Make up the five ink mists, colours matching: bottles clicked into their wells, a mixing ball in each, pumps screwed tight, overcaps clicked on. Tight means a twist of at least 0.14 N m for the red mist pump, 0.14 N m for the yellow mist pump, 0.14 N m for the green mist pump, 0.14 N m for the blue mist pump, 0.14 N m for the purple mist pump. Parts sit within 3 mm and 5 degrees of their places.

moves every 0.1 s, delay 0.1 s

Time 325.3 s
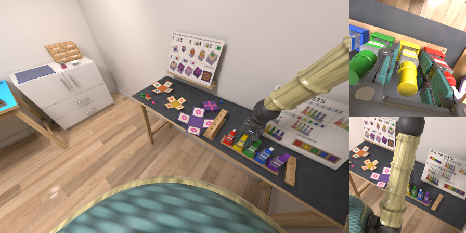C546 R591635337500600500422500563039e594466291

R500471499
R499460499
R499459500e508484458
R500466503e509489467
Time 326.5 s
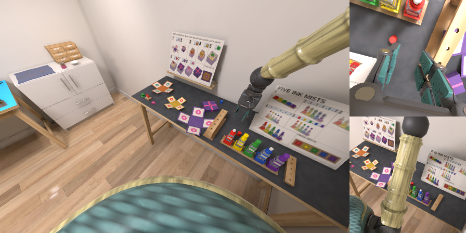C546 R593617370500600499422501563045e598467290

R502513556e503528537
R502513555501500500504
R503514555
R502514555
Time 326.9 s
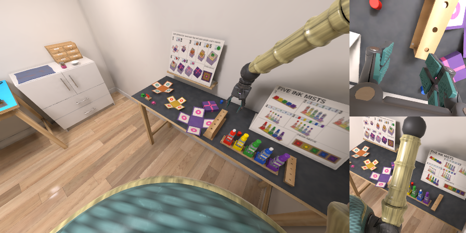C546 R594623394500600499422501563062e598479306

R502515555
R502516555
R502517555e498540533
R502518553
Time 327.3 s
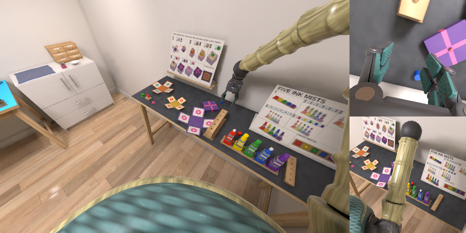C546 R595629418500600499422501563062e597494322

R503518547
R501517540
R500514526
R500511514
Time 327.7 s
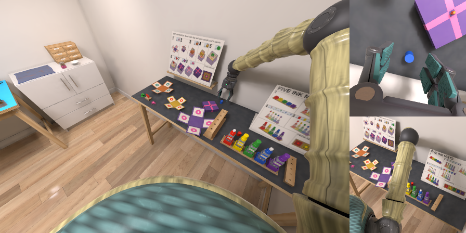C546 R595637436500600499422501563062e595512335

R501506505
hold
hold
hold
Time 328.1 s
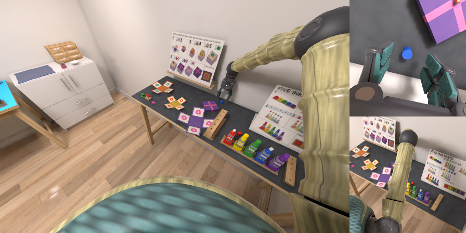C546 R595639439500600499422500563062e594516337

hold
R500504499500500500468
R500509498
R500515498
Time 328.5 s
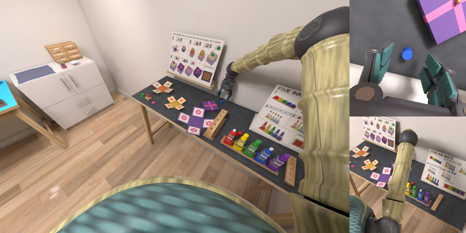C546 R596640438500600500422500563056e594516337

R500518498
R499515499
R499509500
R500503500
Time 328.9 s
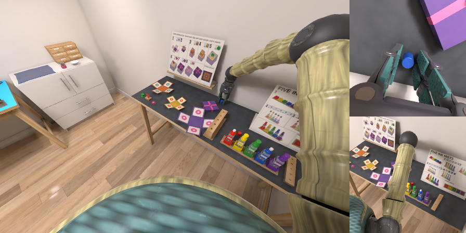C546 R595647438500600499422500563030e594519339

hold
R500499500501500500469
hold
hold
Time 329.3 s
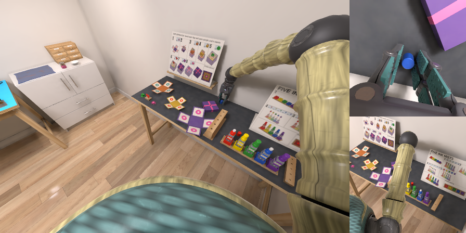C546 R596647438500600500422500563020e594520339

R499500500
hold
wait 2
R500493500
R500485500
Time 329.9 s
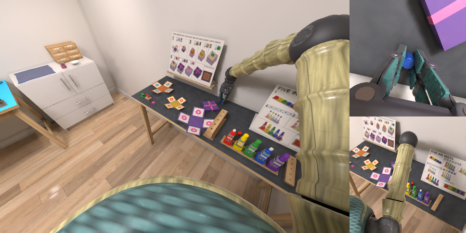C546 R595647438500600500422500563018e594520339

R500476499e503488493
R500471497
R502473488
R504479476
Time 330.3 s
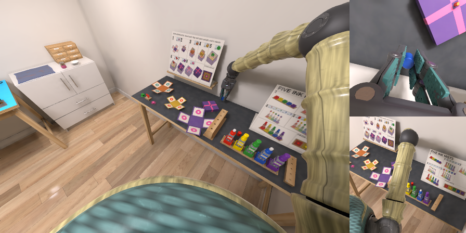C546 R596636437500600501422499563018e595514336

R506482462
R507483451
R507484446e513462467
R508485445e513465466
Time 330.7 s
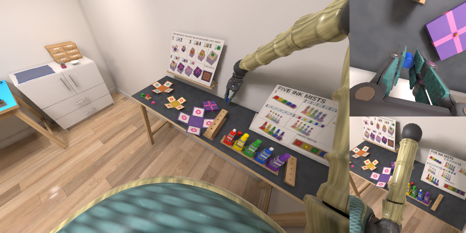C546 R598629420500600501422499563018e598499326

R508486446e511467465
R508487446e510469465
R507488445e509471464
R508489445e508473464
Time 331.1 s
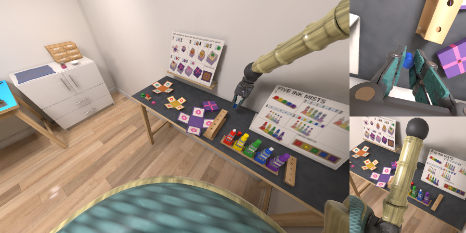C546 R602624396500600501422499563018e603484310

R509489445e507475463
R509489445e507476462
R508490444e506478461
R508491444e505479461
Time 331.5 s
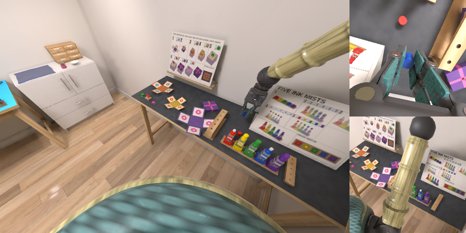C546 R606619373500600501422499563018e606473293

R508491445e505480460
R508491445e504482460
R509492444e503483459
R509493445e502485459
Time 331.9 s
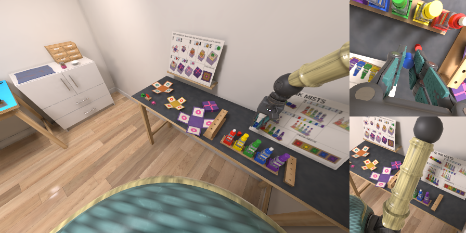C546 R609615349500600501422499563018e608464276

R508494447e501487460
R507496450e500489463
R506498458e499492470
R505501467e499495479
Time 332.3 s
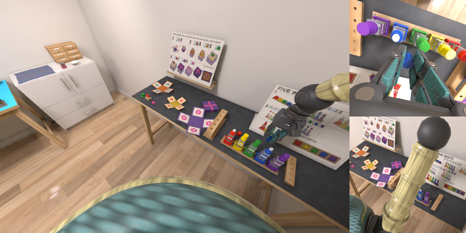C546 R612613327499600501422499563018e609458258

R504503479
R503504489
R501503496
R500501499
